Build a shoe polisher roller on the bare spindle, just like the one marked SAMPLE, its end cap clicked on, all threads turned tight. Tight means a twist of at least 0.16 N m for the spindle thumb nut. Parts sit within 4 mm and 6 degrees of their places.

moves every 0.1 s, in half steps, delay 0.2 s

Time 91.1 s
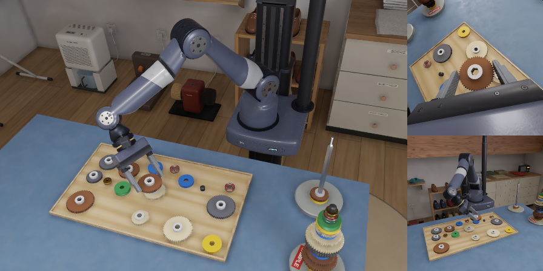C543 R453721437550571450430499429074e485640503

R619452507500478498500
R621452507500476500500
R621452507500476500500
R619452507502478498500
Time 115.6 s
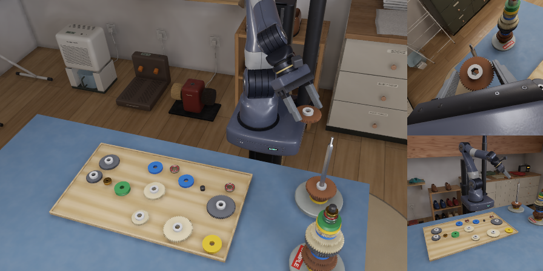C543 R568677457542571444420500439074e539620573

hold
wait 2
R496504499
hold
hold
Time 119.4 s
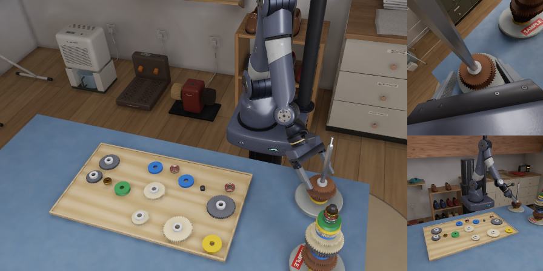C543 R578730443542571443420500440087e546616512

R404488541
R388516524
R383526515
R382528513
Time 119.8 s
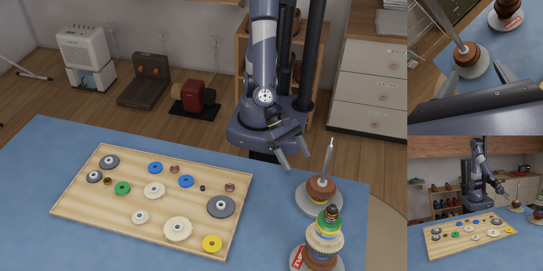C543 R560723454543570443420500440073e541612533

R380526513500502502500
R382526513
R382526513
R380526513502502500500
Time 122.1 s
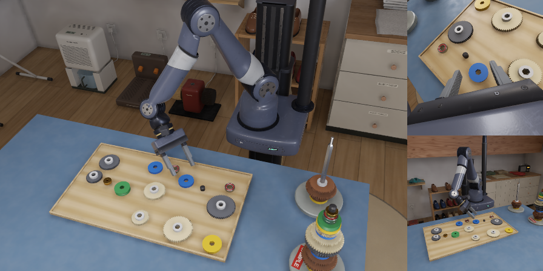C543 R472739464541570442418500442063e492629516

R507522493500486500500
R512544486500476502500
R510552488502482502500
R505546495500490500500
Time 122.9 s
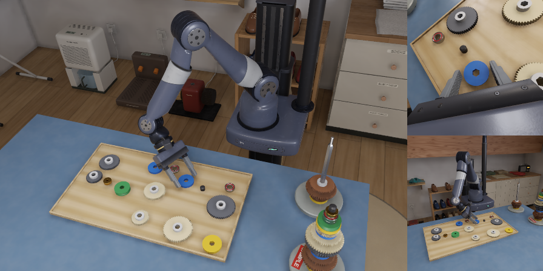C543 R474751462548571449427500431063e484637510

hold
R502506502500500500460
R502506502500500502460
R502506502500500502460
R500506500500500502460
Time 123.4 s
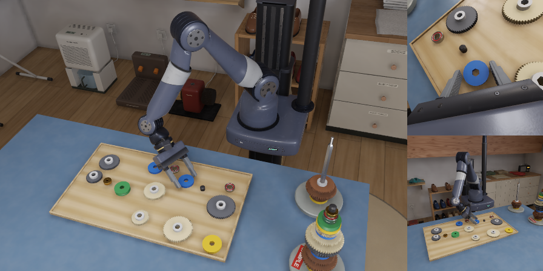C543 R474751462549571449427501431057e484637510

R500506498500500500490
R500506498498500500490
R502484500500502502490
R504448499500502502500
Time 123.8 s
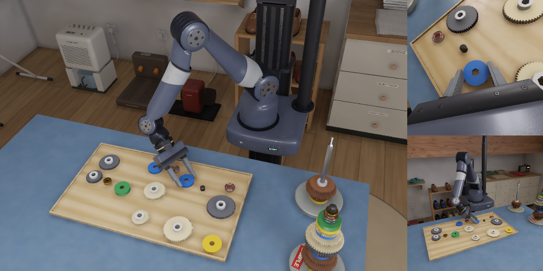C543 R474751462549571449428501431052e484637510

R524422498
R556416496500498500500
R584420493
R598428493
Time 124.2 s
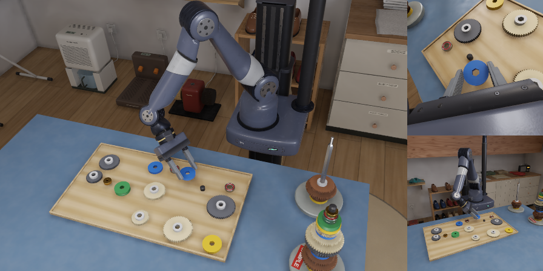C543 R478739462548571448427500432052e491631513

R602434492
R602434492
R600436492500498498500
R604434492
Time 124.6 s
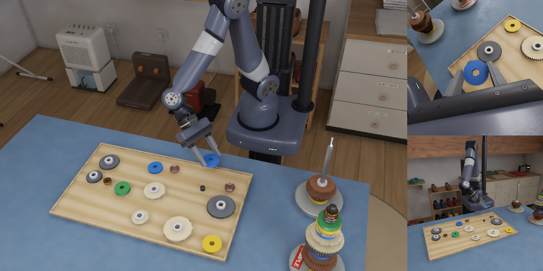C543 R499722460548572449427500431052e514618519

R602434490
R602434492
R600436492
R602434490498498498500
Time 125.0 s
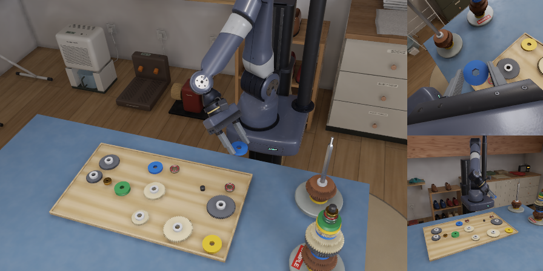C543 R521708458548572450428500431052e536613532

R602432490
R602432490
R600434490
R600432490499498496500
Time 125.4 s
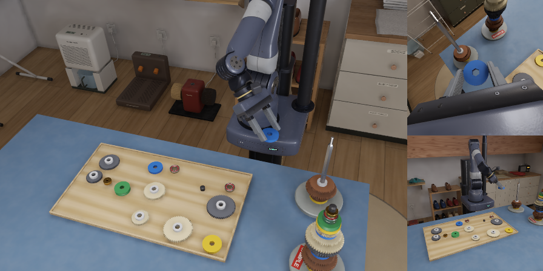C543 R544693456548572450428499430052e549614551

R590440492
R572452491
R546468494
R518488497
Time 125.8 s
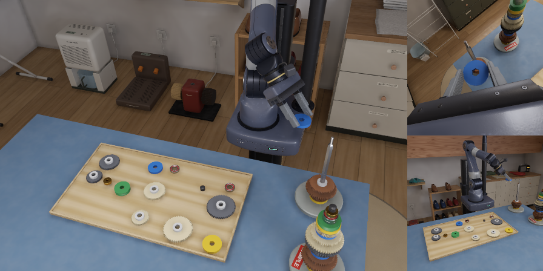C543 R564679454549571450429500430052e545617564

hold
hold
hold
hold
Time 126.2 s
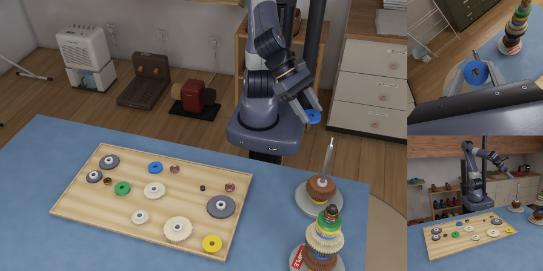C543 R569676453550571450429500430052e542617565

hold
R498504498
hold
R498502498
hold
R498502500
R502502498
R520504478
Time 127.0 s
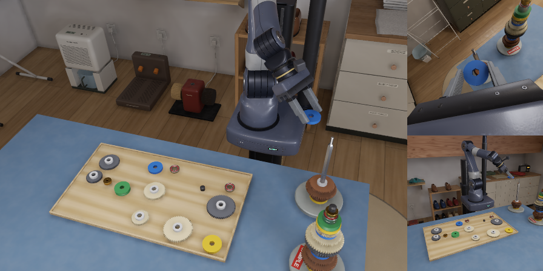C543 R568677453550571450429500430052e542617565

R543506456498502500500
R553510444
R551516446
R536532461
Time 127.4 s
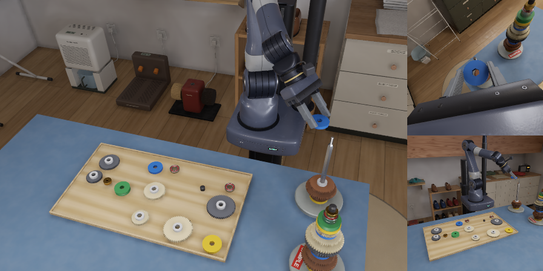C543 R575677447549571449428499430052e540615560

R517546481
R503554495
R498556500
R498562500
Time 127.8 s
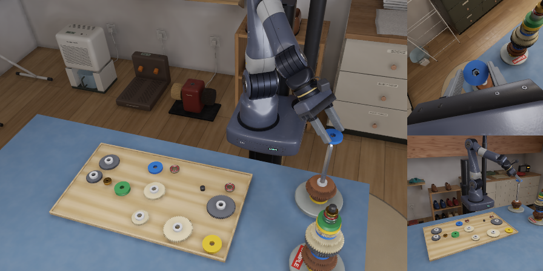C543 R581685440549571449428499430052e539613548

R498572500
R498588500
R500602500
R500608500
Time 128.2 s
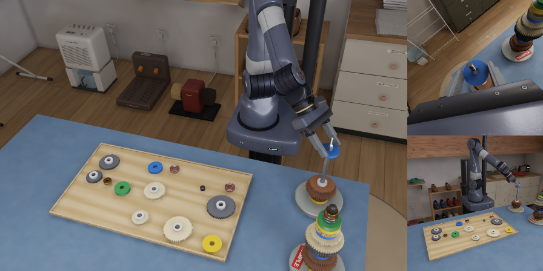C543 R581700440549571449428499430052e540612541

R498608500
R498592500
R498570500
R498544500
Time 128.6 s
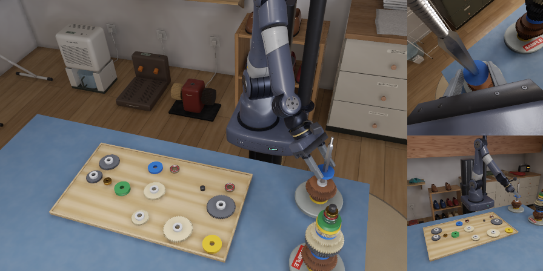C543 R581722440549571449428500430052e543613522

R498524500
R498510500500502500500
hold
hold
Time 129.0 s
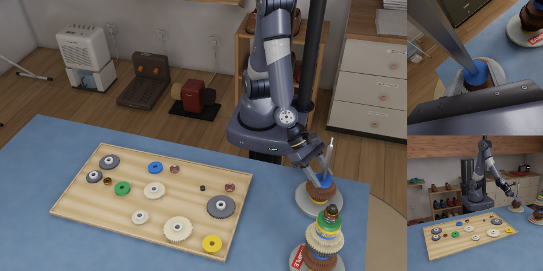C543 R581729440549571449428500430052e545616511

R498506500500500500513
hold
hold
R500504502
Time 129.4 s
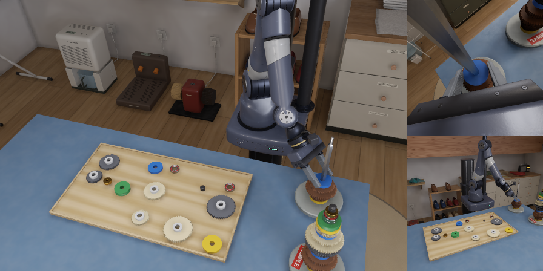C543 R581730440549571449428500431057e545616511

R488490514
R468466536
R442450551
R418452555500502500500
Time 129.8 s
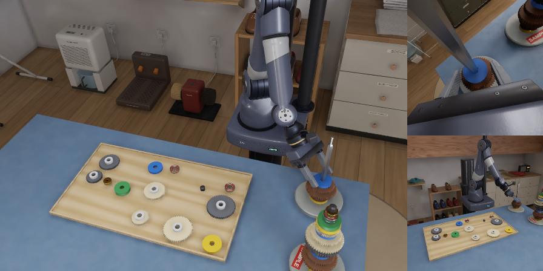C543 R579728442549571449428500431065e545615513

R397472547500506502503
R382498531500508502500
R375516518502510500500
R373522515502510500500
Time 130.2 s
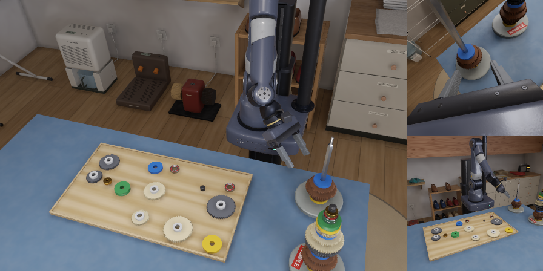C543 R560718452547571447426499433068e541612535

R371522515500510502500
R371520515500510502500
R369520515500510502500
R369520515500510502500
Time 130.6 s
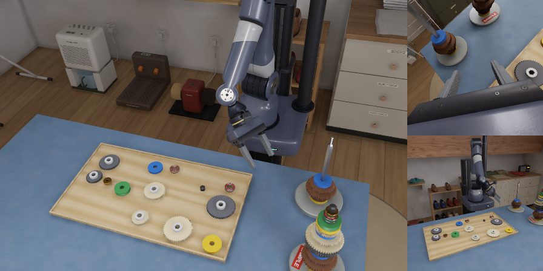C543 R533722456544570444421500439068e537613530

R371520515500510502500
R371518515502510500500
R369518515502512500500
R369520517500512502500
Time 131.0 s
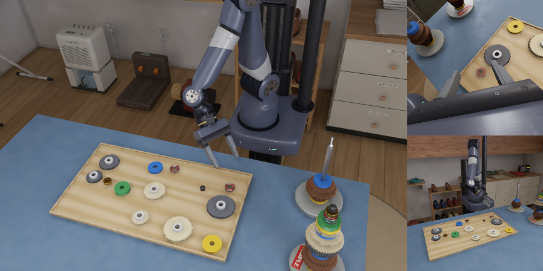C543 R505725459539570441417500444068e523615523

R371518517500510502500
R371518515500510502500
R373518515500510500500
R373518515500510500500
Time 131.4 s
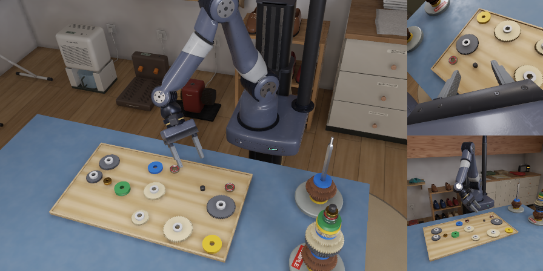C543 R476728463535571438413500451068e506621520

R371518515500512502500
R371518515500512502500
R373518515500510500500
R375518514498510500500
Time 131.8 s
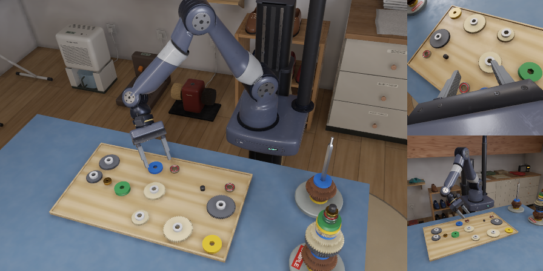C543 R448732466530571436409500458068e490630521

R373516517498512502500
R373516517500512502500
R375516514500510502500
R375518514500510502500
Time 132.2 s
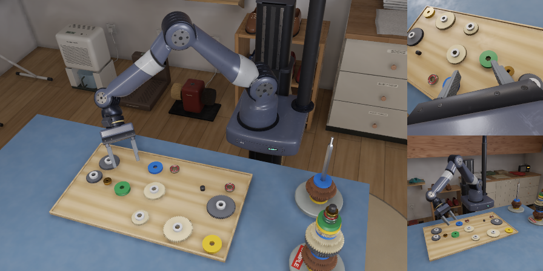C543 R420735470525571434406500465068e474643522

R386516512500510500500
R408512510498508500500
R442508506498506502500
R476504502
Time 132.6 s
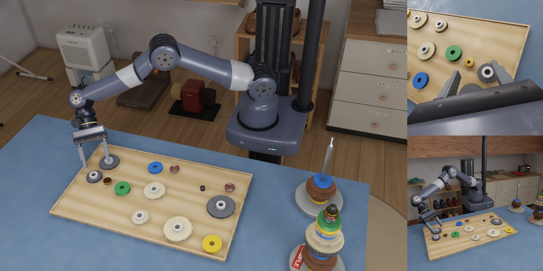C543 R394739473521571433404501472068e461662524

hold
hold
hold
hold
R504500499
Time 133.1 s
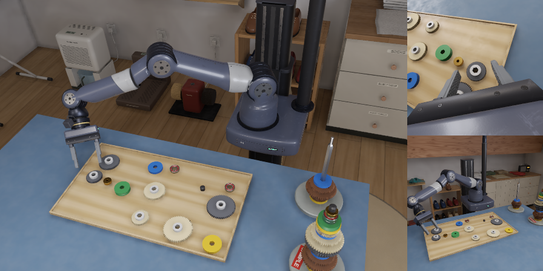C543 R389739474519571432404500473068e457669525

R504498501
hold
hold
hold
R510524486
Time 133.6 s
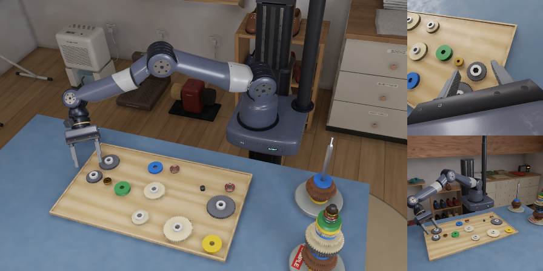C543 R389739474518571432404500473068e457669525

R516546475500500498500
R513552479
R509548492
R504534497
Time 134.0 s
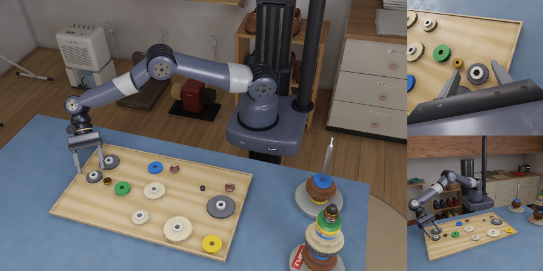C543 R391745471519571432404501473068e457670523

R502520500
R502508500
R502504502
hold
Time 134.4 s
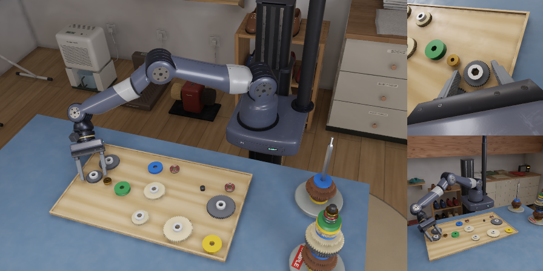C543 R392751470519570432404501473068e456674522

hold
R502504502500500502460
R502504502500500502460
R502504500500500500460
R498504500500500502460
R500504500500500502490
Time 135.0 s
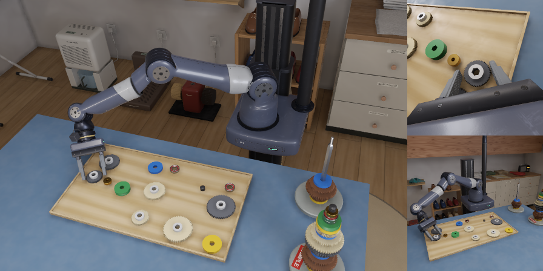C543 R392751470519570431404500473058e456674523

R500504500500500500490
R502484500500500500490
R506446499
R530422495500496502500
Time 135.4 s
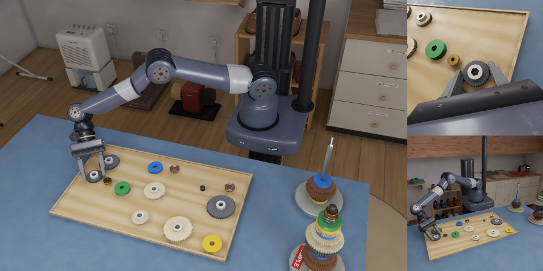C543 R392751470519570431404501473057e456674523

R570428492502488500500
R601440488502484500500
R613450486500482500500
R617456485500480498500
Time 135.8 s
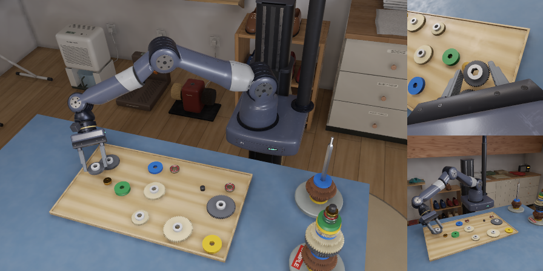C543 R399738469521571432405500470057e462660522

R620460487500480498500
R619460485500480500500
R617460485500482500500
R619460485500480498500
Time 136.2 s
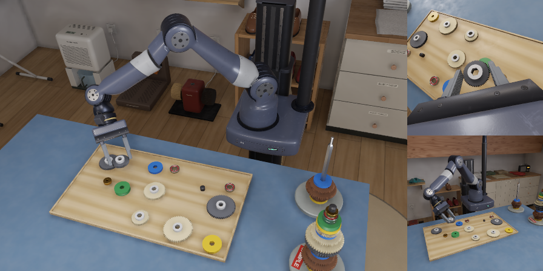C543 R424728466530571436409500457057e476642520

R617460485500480498500
R617458485500482498500
R620458487500482500500
R619460485500480500500
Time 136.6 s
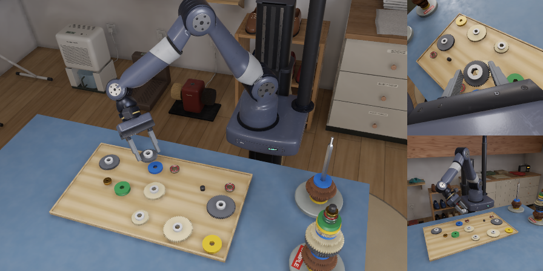C543 R449718462538571441416500445057e492628519

R617460485500480498500
R617460485500480498500
R619458485500480498500
R617460485500482498500
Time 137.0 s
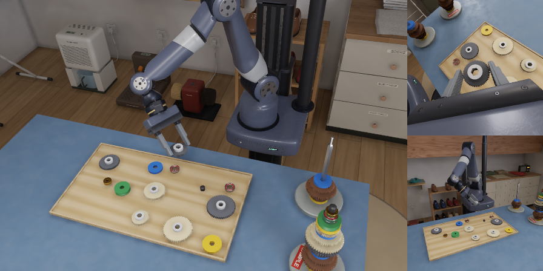C543 R475709459546571447424500434057e510619521

R617460485500482498500
R617458485500480500500
R617458485500480500500
R617458485500482498500
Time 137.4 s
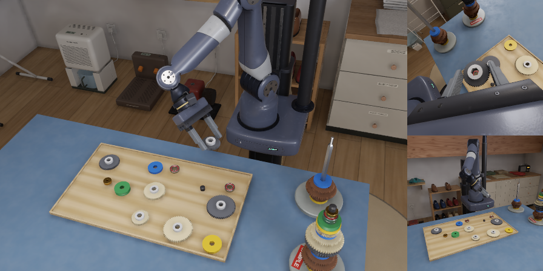C543 R501700456553571454434500425057e527614526

R615458486500482498500
R615458486500482498500
R615458484500482498500
R615458484499482496500
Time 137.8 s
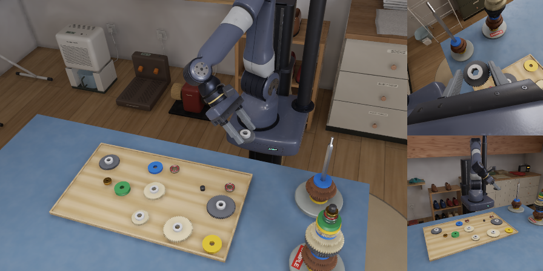C543 R526691452559571462446500416057e539612534

R615458484497482496500
R603462486498482498500
R583470489500486498500
R554480493500492498500
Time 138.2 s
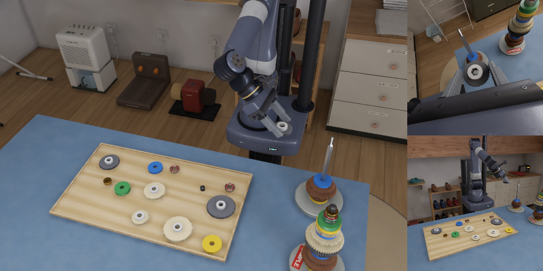C543 R552682449564571470458500409057e543613541

R522492496
R504498497
hold
hold
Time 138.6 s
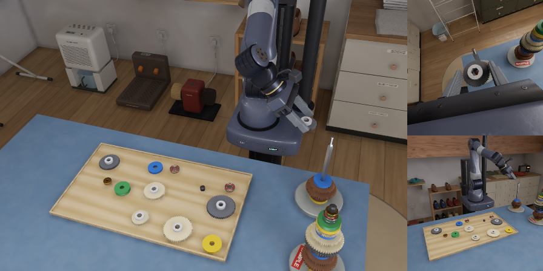C543 R564677447566571474464500407057e542613542

hold
R498502500
R496504501
hold
R498502500
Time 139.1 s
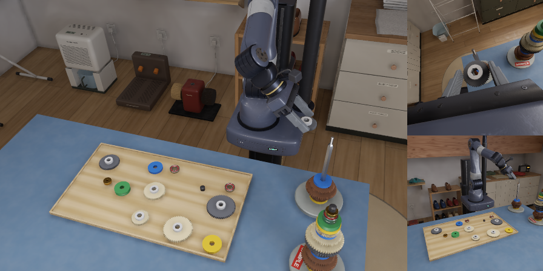C543 R564677447566571474464500407057e542613542

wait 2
R532502488500498500500
R566504474500496500500
R580512470500496500500
R572524473
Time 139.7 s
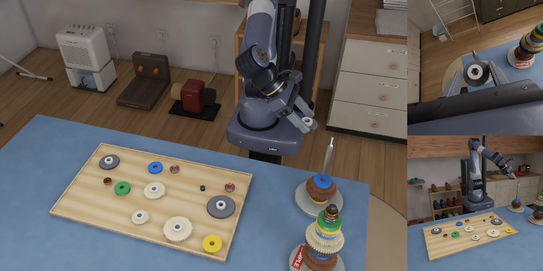C543 R567677446566571475464500407057e542612541

R546540484
R519554493
R502560498
R498566500
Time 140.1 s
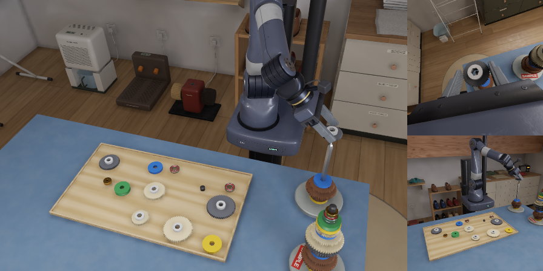C543 R582682440566571476466500406057e541612534

R498582500
R498602500
R498614500500498500500
R498616500
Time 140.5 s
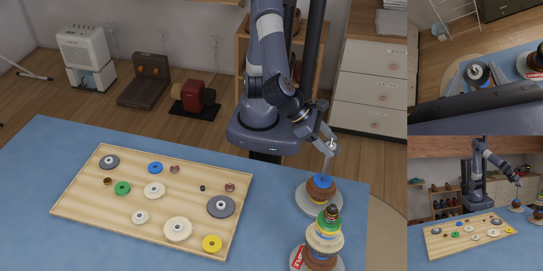C543 R582697440567571476466500406057e541613527

R498602500
R498578500
R498548500
R498526500
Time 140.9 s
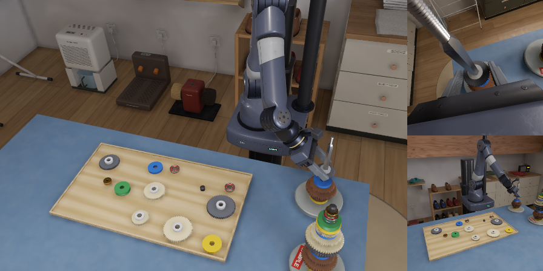C543 R582721440567570477467501406057e541616509

hold
hold
R498506500500500502512
hold
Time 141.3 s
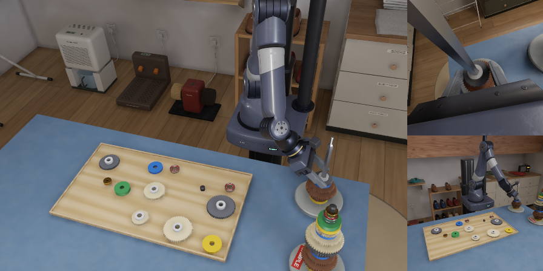C543 R582727440567570477467500406057e541618503

hold
hold
R494496503
R472478511
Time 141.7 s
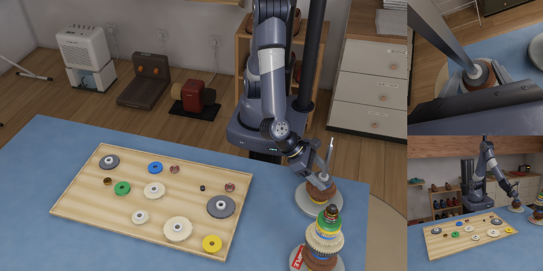C543 R582728440567571477467500406069e541619503

R443456522
R418448531500504500500
R402456534500506500516
R390480534500508500500
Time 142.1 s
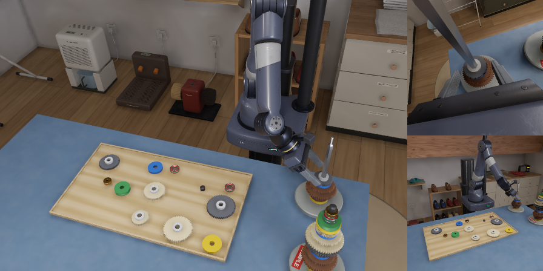C543 R576723442567571477467500406069e539616509

R382506533500512500500
R380518532502516500500
R382520531502516500500
R382522531500516502500
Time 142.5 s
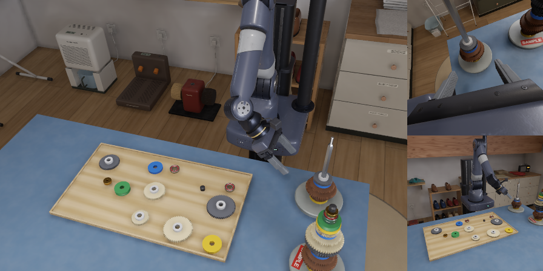C543 R552717449565570472460500408085e534614519

R382522531500516502500
R380522532500516502500
R380522532502516502500
R382520533502516500500
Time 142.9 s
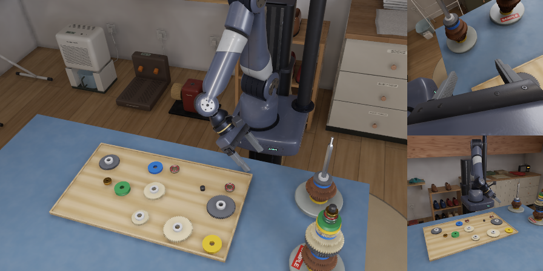C543 R527721456561570464449500414085e526615518

R380520534500516500500
R380520532500516502500
R382520531500516502500
R382522531500516502500
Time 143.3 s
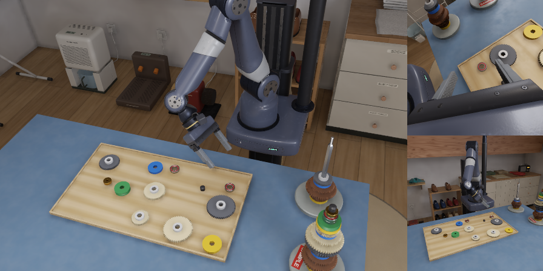C543 R500725463557570457439500421085e512619518

R380522532500516500500
R379520530500516500500
R380520532502516502500
R384520531500516502500
